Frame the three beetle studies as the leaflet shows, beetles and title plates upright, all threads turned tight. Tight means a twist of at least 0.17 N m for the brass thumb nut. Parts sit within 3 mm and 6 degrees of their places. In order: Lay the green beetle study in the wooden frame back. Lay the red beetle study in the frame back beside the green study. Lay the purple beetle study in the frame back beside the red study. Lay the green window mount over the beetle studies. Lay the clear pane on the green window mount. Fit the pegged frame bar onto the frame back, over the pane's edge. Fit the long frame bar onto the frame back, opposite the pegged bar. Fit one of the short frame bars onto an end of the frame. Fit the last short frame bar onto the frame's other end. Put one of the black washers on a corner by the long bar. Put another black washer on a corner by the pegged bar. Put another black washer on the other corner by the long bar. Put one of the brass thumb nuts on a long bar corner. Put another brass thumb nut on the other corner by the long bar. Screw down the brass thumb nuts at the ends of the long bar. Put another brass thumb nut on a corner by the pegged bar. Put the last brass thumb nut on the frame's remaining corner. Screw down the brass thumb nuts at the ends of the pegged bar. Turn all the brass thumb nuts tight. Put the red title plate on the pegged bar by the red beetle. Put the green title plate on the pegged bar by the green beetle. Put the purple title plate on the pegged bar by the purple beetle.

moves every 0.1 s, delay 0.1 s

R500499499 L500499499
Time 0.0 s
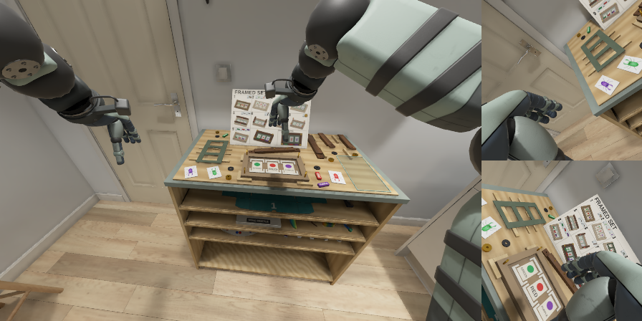C535 R525544350500600501482499598081t513490603i518589604m503590605r489590602e565515273 L431548331500600500518500402081t513510603i518411604m503411605r489410602e417516245 E490534

R500498499 L500498499
R500494499e499494501 L500493499e500494501
R500487499e500487501 L500487498e500487501
R500480498e500481502 L501481498e500481501
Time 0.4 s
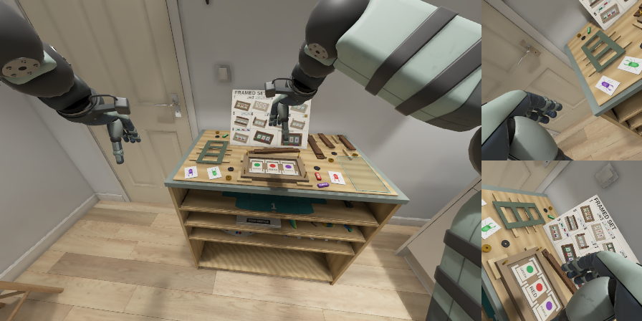C535 R525544350500600501482499598081t513490603i518589604m503590605r489590602e564516273 L431548331500600500517500402081t513510603i518411604m503411605r489410602e418517245 E490535

R501476498e498479501 L500476498e502479502
R501473499e495478501 L500472499e504478502
R500474499e495478501 L500474499e504478502
R500477499e497479501 L500477499e502479502
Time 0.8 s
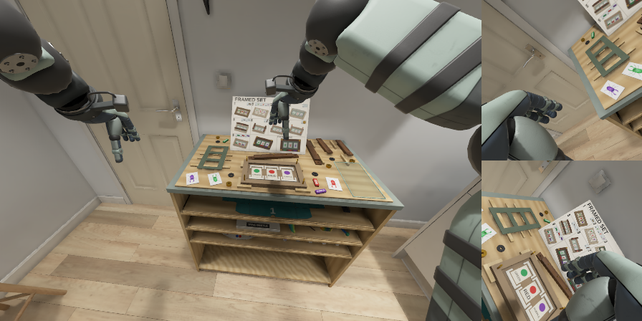C535 R525543350500600501482499598081t513490603i518589604m503590605r489590602e564516273 L431546331500600500517500402081t513510603i518411604m503411605r489410602e418517245 E490534

R500480499e500480501 L501480499e500480502
R500479499e500480501 L501480499e500480502
R501478499e499479501 L500479499e500479501
R501478498e499479501 L500478499e501479501
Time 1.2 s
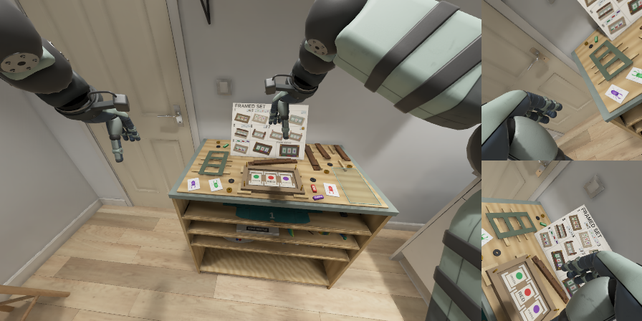C535 R525543350500600501482499598081t513490603i518589604m503590605r489590602e563516273 L431547331500600500517500402081t513510603i518411604m503411605r489410602e419517245 E490534

R500479498e499480502 L500478498e501479502
R500479499e499480502 L501478498e500480502
R500478499e499479502 L501478499e500479502
R500478499e500479501 L500479499e500479502
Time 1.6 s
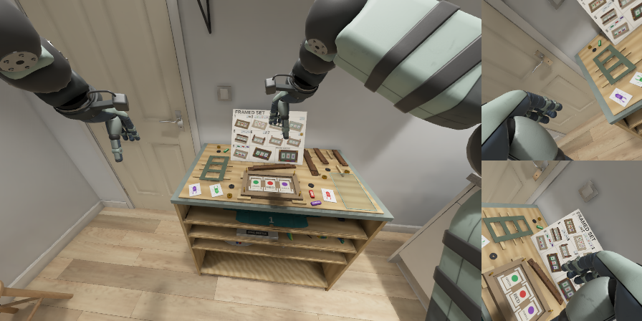C535 R525543350500600501482499598081t513490603i518589604m503590605r489590602e563516273 L432546331500600500517500402081t513510603i518411604m503411605r489410602e419517245 E490534

R500479499e500479501 L500479499e500479502
R501479498e500479501 L500478499e500479501
R501480498e502480502 L500480499e499479501
R501485499e504483503 L500486498e496483501
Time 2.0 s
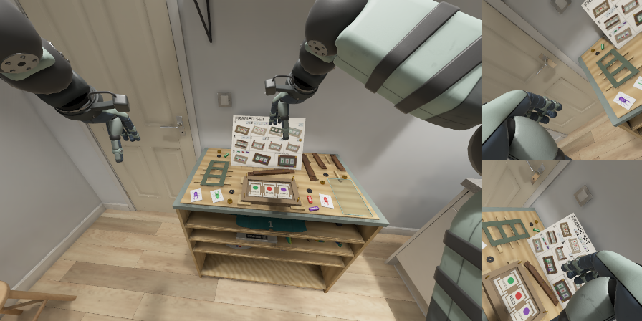C535 R525543350500600501482499598081t513490603i518589604m503590605r489590602e564516273 L431547331500600500517500402081t513510603i518411604m503411605r489410602e419517245 E490534

R500493499e502490503 L500493498e497491502
L500497499
hold
hold
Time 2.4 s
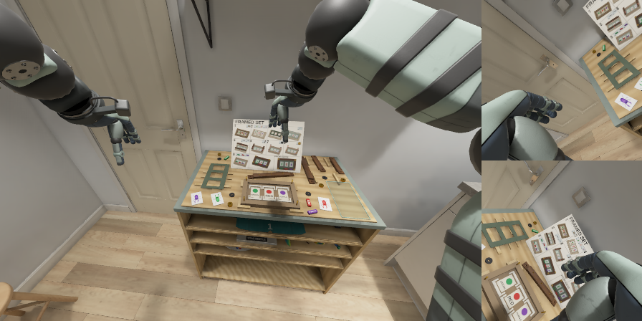C535 R525545350500600501482499598081t513490603i518589604m503590605r489590602e565515273 L431548331500600500518500402081t513510603i518411604m503411605r489410602e417516245 E490534

hold
R501500498 L500501498
R503510497500497500500 L498513496500503500500
R507523496500495500500 L494527494500507500500
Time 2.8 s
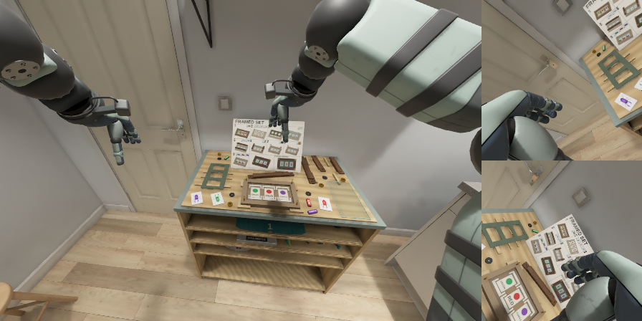C535 R525545350500600501482499598081t513490603i518589604m503590605r489590602e565516273 L431549331500600500517500401081t513510603i518411604m503411605r489410602e417516245 E490534

R511538495500492500500 L490543491500510500500
R513548493500490500500 L487554489500512500500
R515554492500488500500 L486561488500514500500
R516557492500487501500 L486563488500515500500
